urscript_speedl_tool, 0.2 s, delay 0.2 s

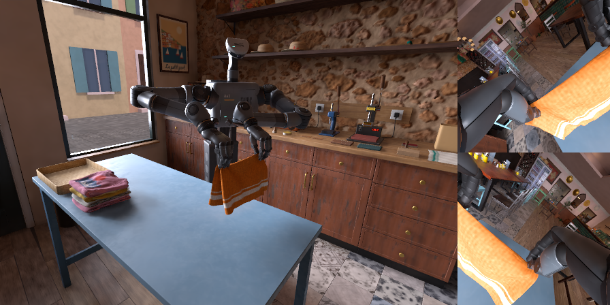R -6 293 806, 13 98 -13, 72 -19 -67, 0, tips 16 40 123, 24 49 124, 6 51 124, -13 48 121. L 140 309 943, 11 99 -11, -62 16 77, 0, tips 16 -38 124, 24 -53 125, 6 -53 125, -13 -47 121. Base. Camera 562, 1 30 95, 100 -2 0

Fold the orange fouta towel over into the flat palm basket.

speedl(in_tool([0.090, 0.001, -0.036, -0.03, -0.07, 0.23]), a=5) # right
rq_move(255) # right
set_thumb([0.000, 0.000, 0.000]) # right
set_index([0.000, 0.000, 0.000]) # right
set_middle([0.000, 0.000, 0.000]) # right
set_ring([0.000, 0.000, 0.000]) # right
speedl(in_tool([-0.088, -0.040, -0.027, 0.09, 0.02, 0.24]), a=5) # left
rq_move(255) # left
set_thumb([0.000, 0.000, 0.000]) # left
set_index([0.000, 0.000, 0.000]) # left
set_middle([0.000, 0.000, 0.000]) # left
set_ring([0.000, 0.000, 0.000]) # left
set_base([0.000, 0.000, 0.00])
